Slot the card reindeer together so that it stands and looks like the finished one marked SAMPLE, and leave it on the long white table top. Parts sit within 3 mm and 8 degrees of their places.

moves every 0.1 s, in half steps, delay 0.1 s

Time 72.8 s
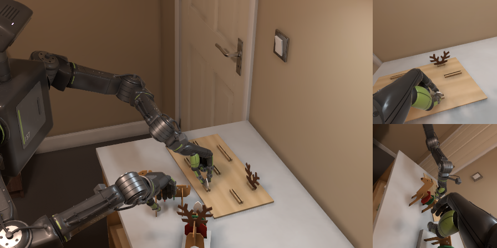C533 R485754544530593520518474595022t515528624i521565625m504565625r488566622l472568609e405729476 L520777600522591464413502451000t515463624i517446626m506456574r490460566l479461560e454736674

Lt500497500
Lt501496498i501507498m500500499l500500499
Lt501494497i501509497m500500497r500500497l500500498
L498486500l501500497
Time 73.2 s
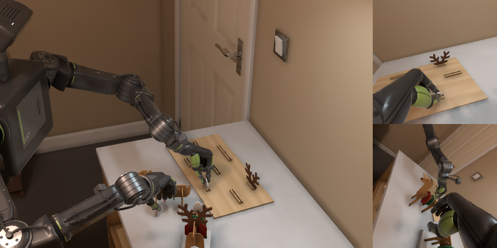C533 R485754545530593520518474595022t515528624i521565625m504565625r488566622l472568609e405729476 L520777600522591464413502451000t515462625i517448626m506456573r490460566l479461559e454736674

L498464500m500500497r500500497
L496438496500506498500i501506498m500500497r500500497l501500497
L490418490500514500500m500500497e512462509
L481414477500522500500e514458505
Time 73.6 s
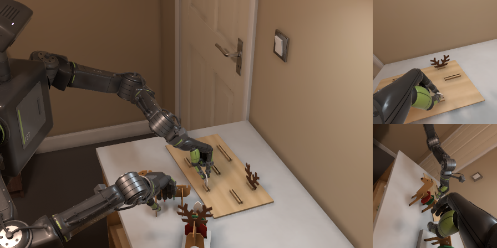C533 R485754544530593520518474595022t515528624i521565625m504565625r488566622l472568609e405729476 L519766598521591463411502455000t515462624i517449626m506456569r490460561l479461555e455731675

L472422461500526500500m500500497r500499498l500499499e514466495
L462436444500528500500e515476483
L457450434500528500500e515482473
L455466432500524500500e513490469
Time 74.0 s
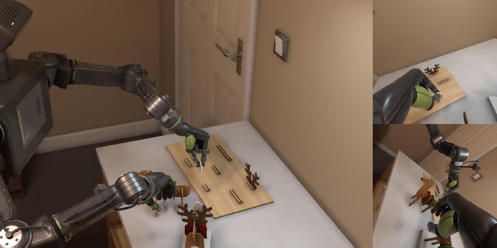C533 R485754545530593520518474595022t515528624i521565625m504565625r488566622l472568609e405729476 L513753589514591460404502471000t515462624i517449626m506456566r490460560l479460554e458725672

L457480436500520500500r500499499l500499499e511496466
L466492452498514500500e507502472
L479506473e503506482
L490510490500502500500
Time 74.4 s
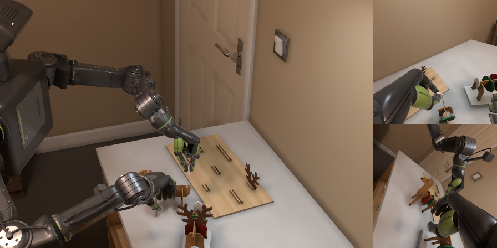C533 R485754544530593520518474595022t515528624i521565625m504565625r488566622l472568609e405729476 L505750577509590458401502484000t515462624i517449626m506456566r490459559l479459553e460725666

hold
hold
hold
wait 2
L500504502
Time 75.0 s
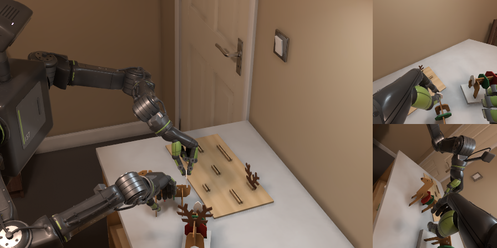C533 R485754544530593520518474595022t515528624i521565625m504565625r488566622l472568609e405729476 L505751576509590458401502484000t515462624i517449626m506456566r490459559l479459553e460725666

L502510502500498502500
L502510502
L500504502
hold
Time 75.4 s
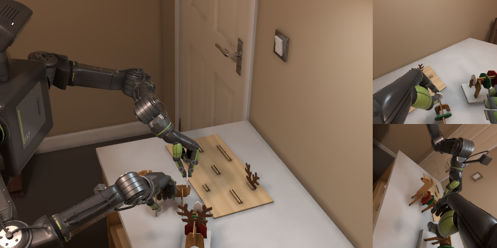C533 R485754544530593520518474595022t515528624i521565625m504565625r488566622l472568609e405729476 L505753576508591458401501483000t515462624i517449626m506456566r490459559l479459553e460726665

hold
L498498502
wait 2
L498500502502500498500
hold
L498502500
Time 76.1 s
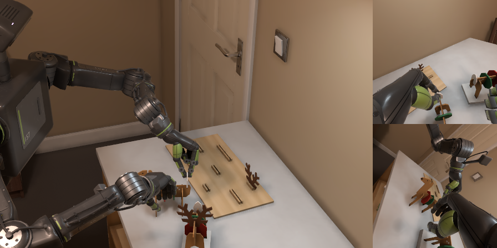C533 R485754544530593520518474595022t515528624i521565625m504565625r488566622l472568609e405729476 L505754576509591459401502483000t515462624i517449626m506456566r490459559l479459553e460726665

L498508500500498500500
L498510502
L498510502
L498508504
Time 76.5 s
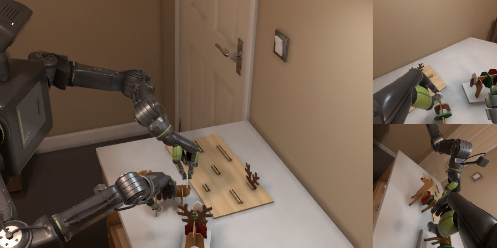C533 R485754544530593520518474595022t515528624i521565625m504565625r488566622l472568609e405729476 L505755576509591459402502483000t515462624i517449626m506456566r490459559l479459553e460727665

L498506502
L500504502
L500504500
L498504502
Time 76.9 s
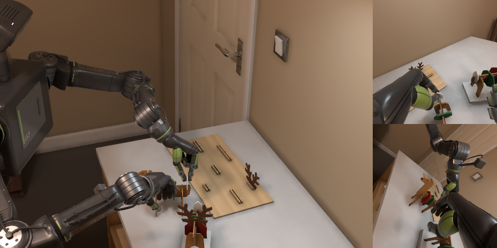C533 R485754544530593520518474595022t515528624i521565625m504565625r488566622l472568609e405729476 L505757576509591459402502483000t515462624i517449626m506456566r490459559l479459553e459728665

L498506502
L498508502
L498506502
L498502502
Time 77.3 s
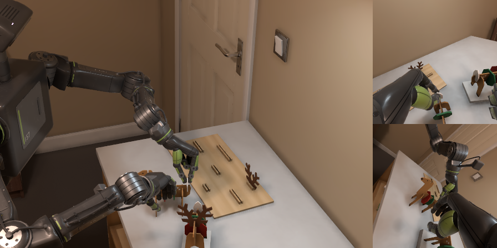C533 R485754544530593520518474595022t515528624i521565625m504565625r488566622l472568609e405729476 L505759576509591459402502483000t515462624i517449626m506456566r490459559l479459553e459729665

hold
hold
Lt501496499i501505499
Lt500499500i500501500
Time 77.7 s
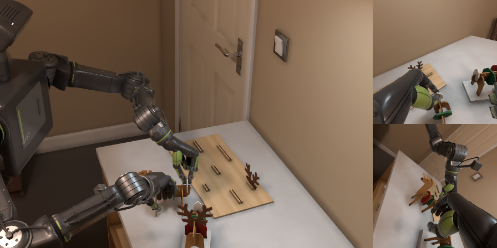C533 R485754544530593520518474595022t515528624i521565625m504565625r488566622l472568609e405729476 L505759576509591459402502483000t515462624i517448626m506456566r490459559l479459553e459729665

Lt500501500i500499500
Lt500503500i499496500
Lt500505500i499493500
Lt500509499i498484499m500500504r500500502l500500502
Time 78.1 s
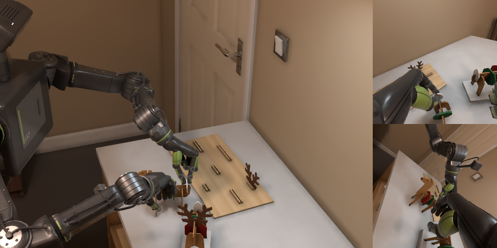C533 R485754544530593520518474595022t515528624i521565625m504565625r488566622l472568609e405729476 L505759576509591459402502483000t515466624i516447626m506456566r490459559l479459553e459729665

Lt500506500i498488499m500500506r500500504
Lt500501500i499493500m500500502
Lm500500502r499500503l500500502
Li500501500m500500502r500500502
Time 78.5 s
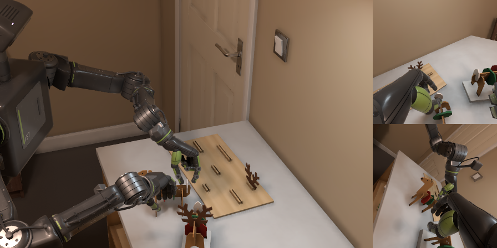C533 R485754544530593520518474595022t515528624i521565625m504565625r488566622l472568609e405729476 L505759576509591459402502483009t515470624i515436625m506456571r490459563l478459556e459729665

Lr500500502l500500502
Lm500500502r500500502
Lm500500502l500500501
L500492502r500501501l500501501
L506464506502500500500
L517442513502498500500
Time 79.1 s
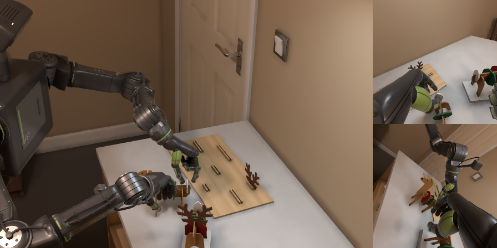C533 R485754544530593520518474595022t515528624i521565625m504565625r488566622l472568609e405729476 L506754577509591460402502482008t515470624i515436625m507457574r490460566l478460558e459728665

L547452530506492500500l501500501e510464502
L574474549510486502500e508468502
L586488556512484503500l501501501e508472494
L586496556512482503500e509476486
